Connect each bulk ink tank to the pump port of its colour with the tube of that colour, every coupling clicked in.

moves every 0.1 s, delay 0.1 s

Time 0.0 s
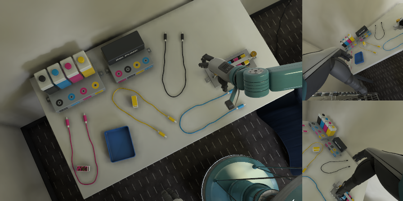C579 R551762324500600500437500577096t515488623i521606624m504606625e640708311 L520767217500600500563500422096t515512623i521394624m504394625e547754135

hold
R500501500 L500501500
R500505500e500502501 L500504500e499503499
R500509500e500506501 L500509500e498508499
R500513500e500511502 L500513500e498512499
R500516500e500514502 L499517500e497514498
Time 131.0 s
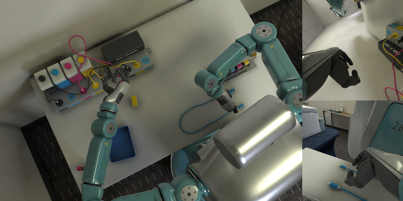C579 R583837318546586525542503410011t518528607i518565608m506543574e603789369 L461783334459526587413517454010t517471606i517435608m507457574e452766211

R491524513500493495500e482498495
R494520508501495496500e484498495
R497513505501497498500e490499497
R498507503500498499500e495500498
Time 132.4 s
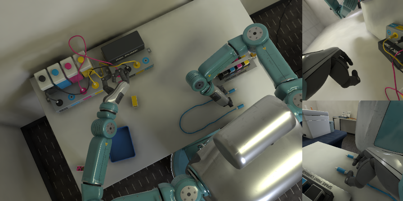C579 R584848326550582528549500413011t518528607i518565608m506543574e602789369 L461783334459526587413517454010t517471606i517435608m507457574e452766211

R512511507
R508511505
R504510503
R501508501
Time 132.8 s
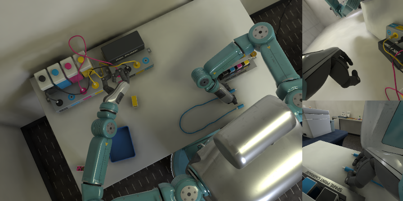C579 R589853329551582528548500413011t518528607i518565608m506543574e605791370 L461783334459526587413517454010t517471606i517435608m507457574e452766211

R500504500
hold
Rt499501500
Rt498501500
Rt499502500i500498500
R500501500t499505500i500496500
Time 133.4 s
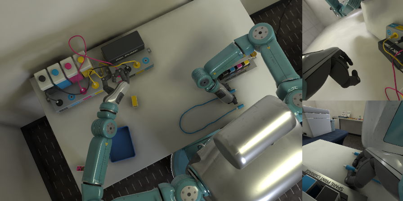C579 R589854329551582528549500413010t518529606i518565607m506543574e605791370 L461783334459526587413517454010t517471606i517435608m507457574e452766211

R500500500
R500499501i500496500
Ri500496500
R500500500t500498500i501496500
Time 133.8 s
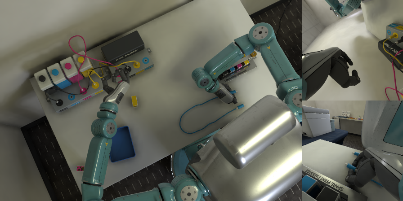C579 R589854329551582528549500413004t518533606i518561607m506543574e606791370 L461783334459526587413517454010t517471606i517435608m507457574e452766211

Rt500501499i500498499
Rt501509495i502492495m500500497
Rt502517491i503486491
Rt502518490i503485490m500500497
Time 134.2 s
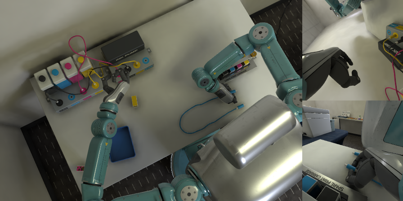C579 R589854329551582528549500413002t518534605i519558607m506544573e605791370 L461783334459526587413517454010t517471606i517435608m507457574e452766211

Rt502518491i503483490m500500497
Rt502514494i503486493m500500497
Rt501509496i501490495m500500497
Rt502507497i501492496m500500497
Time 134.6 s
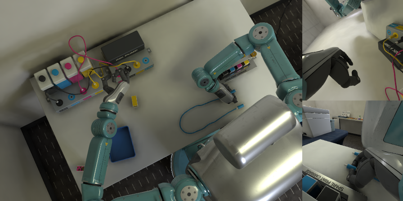C579 R589854329551582528549500413000t517535605i518558607m507544569e605791370 L461783334459526587413517454010t517471606i517435608m507457574e452766211

Rm500500497
Rm500500497
hold
R499498500m500500497
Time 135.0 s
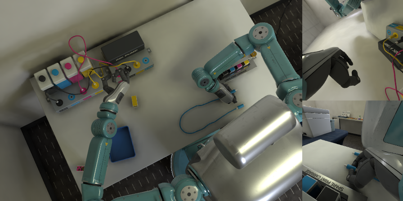C579 R589854329551582528549500413001t518535606i518558607m507544565e605791370 L461783334459526587413517454010t517471606i517435608m507457574e452766211

R496486501500501501500
R492472503500502503500
R487466506500503508500m500501499
R482465507499505513500
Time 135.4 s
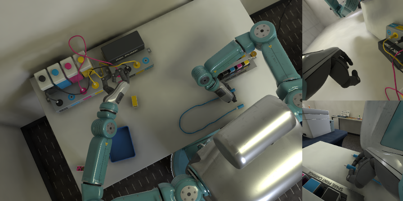C579 R587846330548583527547502412001t518535606i518558607m507544563e607785372 L461783334459526587413517454010t517471606i517435608m507457574e452766211

R478464509499507515500
R474463510499507516500
R470464511499506517500i502491495
R468465512499506517500
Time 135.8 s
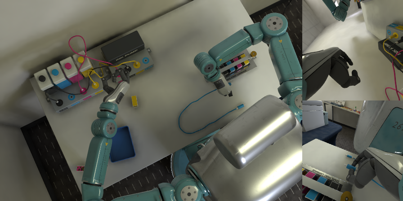C579 R576830334530593522537510408002t518535606i518558607m507545562e612774374 L461783334459526587413517454010t517471606i517435608m507457574e452766211

R466466513499507516500t502509496
R464467514499507517500
R463469514499507517500
R463471514499507517500
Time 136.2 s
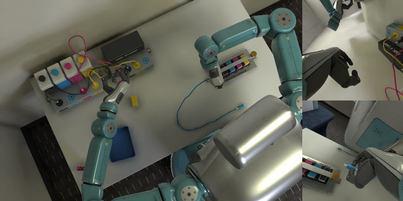C579 R560816339508598519524517404002t518535606i519558608m507545562e613768374 L461783334459526587413517454010t517471606i517435608m507457574e452766211

R462473513499507517500
R462476514499507517500t502510495i502490493
R461478514499506517500t502511495i502489493
R461480514499506517500t502512494i501488492
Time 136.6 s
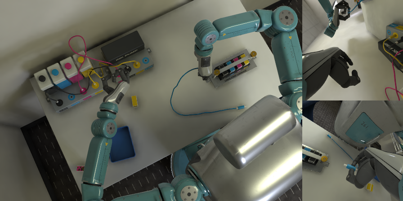C579 R543805346485597518509520402002t518535606i520558607m507545562e611765374 L461783334459526587413517454010t517471606i517435608m507457574e452766211

R461483514499507518500t503514493i501486491
R462486514499507518500t503516491i499485489
R462490513500507517500t505518490i498484489
R462493513500507517500
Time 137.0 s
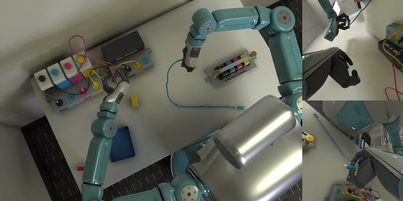C579 R525797352463591519495519402001t517535606i520557607m507545562e608765373 L461783334459526587413517454010t517471606i517435608m507457574e452766211

R464498513499507518500
R465503512499507518500i503484489
R466508512499507518500
R467514511499507517500
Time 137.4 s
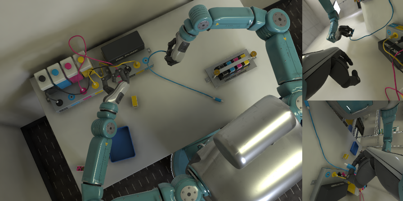C579 R509797358443579524480514403001t518535606i519557607m507545562e606771373 L461783334459526587413517454010t517471606i517435608m507457574e452766211

R469522510499507517500e500523498
R472529509499507517500
R477538507499506517500
R481545505499506516500
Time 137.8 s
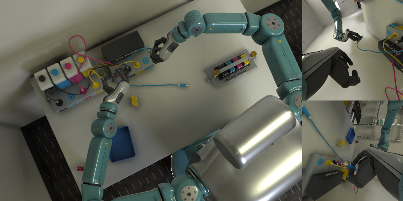C579 R495806362428563529467506406001t518535606i520557607m507545562e605783371 L461783334459526587413517454010t517471606i517435608m507457574e452766211

R486548504500505512500
R491546502500503508500
R496539501500502505500t503516492i502485490
R498531500t502511495i501488493m500501499
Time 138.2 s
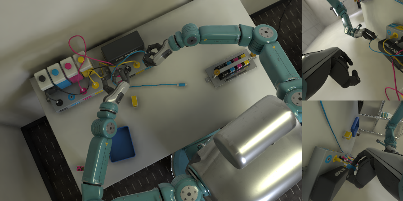C579 R489825364421552533461500408001t518535606i520557607m507545562e606798367 L461783334459526587413517454010t517471606i517435608m507457574e452766211

R499520500500500500500t502507497i500492495
R500511499
R500506500
R500503500i501493496m500500501
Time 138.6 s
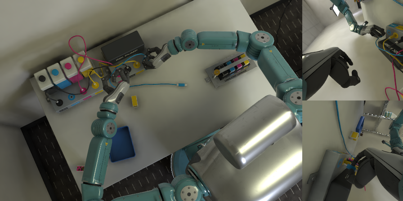C579 R489832364421551534461500408002t519534606i518557607m507546562e605801365 L461783334459526587413517454010t517471606i517435608m507457574e452766211

R500501500
hold
hold
R500500500503500505500
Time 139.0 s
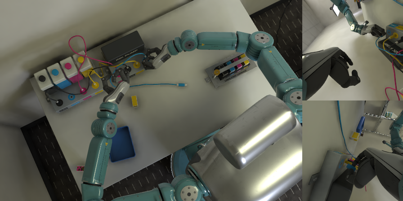C579 R489833364421551534461500408002t519534606i518557607m507546562e605802365 L461783334459526587413517454010t517471606i517435608m507457574e452766211

R500500499506500511500
R500501499507500513500
R500502500506500511500
R500504499504500508500
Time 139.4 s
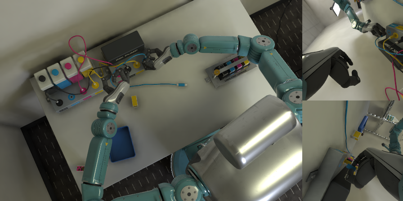C579 R489833364414535538461502408002t519534606i518557607m507546563e609808362 L461783334459526587413517454010t517471606i517435608m507457574e452766211

R500504499502500505500
R500504500
R500504500
R501504500
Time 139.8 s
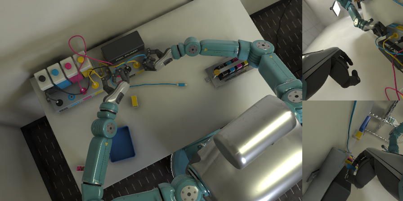C579 R489834364413530538461502408002t519534606i518557607m507546563e609812360 L461783334459526587413517454010t517471606i517435608m507457574e452766211

R501503500
R501502501
R501503501
R501505500t501510496i502491495
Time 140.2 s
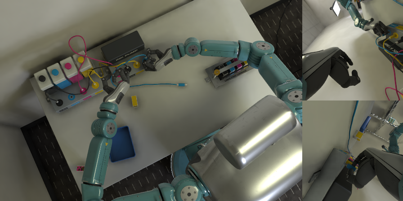C579 R489835364413530538461502408002t519534606i518558607m507546563e610812360 L461783334459526587413517454010t517471606i517435608m507457574e452766211

R500506499t501512494i502489493
Rt502513493i503487492
R500506500t503515492i503486491
Rt503516492i503484490
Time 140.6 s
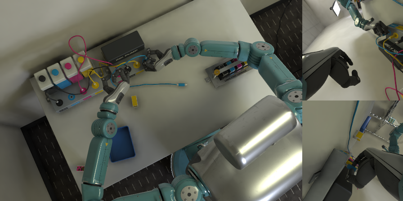C579 R489835364412530538461502408002t518535605i518558607m507546563e610813359 L461783334459526587413517454010t517471606i517435608m507457574e452766211

Rt504517491i504483489
R500505500
R500501501
R500497500
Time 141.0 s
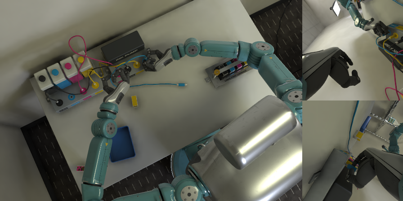C579 R489835364413530538461502408001t518535605i518558607m507546563e609812360 L461783334459526587413517454010t517471606i517435608m507457574e452766211

R500495500501500500500
R500493500t502515492i503485490
R500495500t501511495i502489493m500500499
Rt501507497i502492495
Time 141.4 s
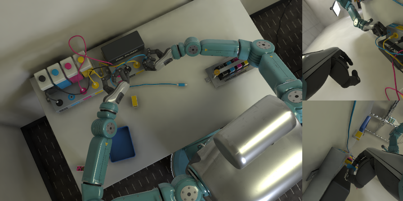C579 R489833364413530539460503408002t519535605i518557607m507546562e610811361 L461783334459526587413517454010t517471606i517435608m507457574e452766211

Rt501506498i502493496
R500499500
Rm500500501
hold
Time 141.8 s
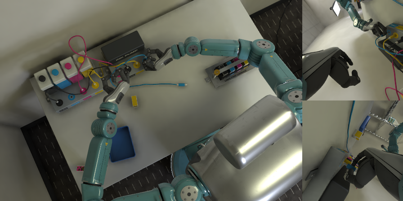C579 R489832364413530538461503408003t519534606i520557607m507546562e610811361 L461783334459526587413517454010t517471606i517435608m507457574e452766211

hold
R498500500499500500500
R497500500
R498502500499500500500
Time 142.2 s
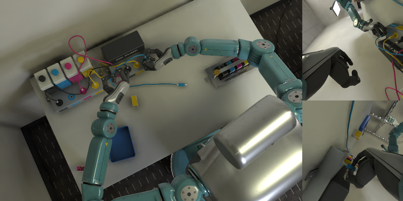C579 R488833364413530538461502408003t519534606i520557607m507546563e609811361 L461783334459526587413517454010t517471606i517435608m507457574e452766211

R499504500
R499505500
R500504500
R501503500
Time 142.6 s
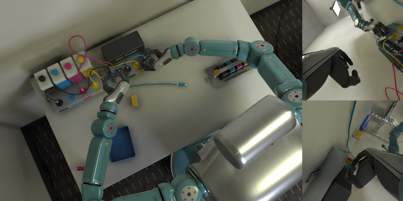C579 R488834364413530538461502408003t519534606i520557607m507546563e609812360 L461783334459526587413517454010t517471606i517435608m507457574e452766211

R501503500
R501503500
R501503500t501509496i500491495
R501505500t502511495i501490493
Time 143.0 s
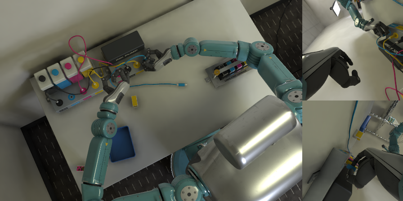C579 R488835364413530538461501408002t519534606i519557607m507546563e609812359 L461783334459526587413517454010t517471606i517435608m507457574e452766211

R500506499t502513494i502488493
R500506499t503514493i503487492
Rt503516492i503485491
R500506500t504518490i504484489
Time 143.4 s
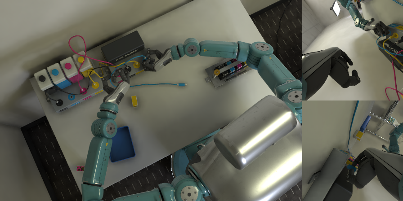C579 R488835364412530538460502408002t518535606i519557607m507546563e609813359 L461783334459526587413517454010t517471606i517435608m507457574e452766211

hold
Ri504483489
R500505500t504518491
R500501500
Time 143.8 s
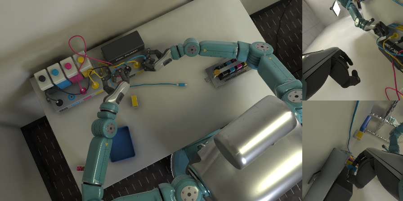C579 R488835364412530538461502408001t518535605i519557607m507546563e609813359 L461783334459526587413517454010t517471606i517435608m507457574e452766211

R500497500
R500495500
R500494499t503516491i504484489
R500495500t503512494i503487492m500500499
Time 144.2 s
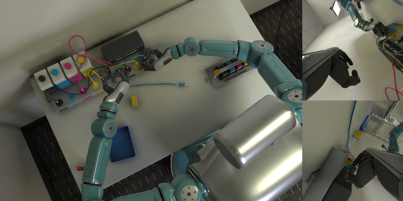C579 R488833364413530538461502408001t519535606i518557607m507546563e609811360 L461783334459526587413517454010t517471606i517435608m507457574e452766211

Rt502508497i502491495
R500499500t502507497
hold
Rt501508497m500500501
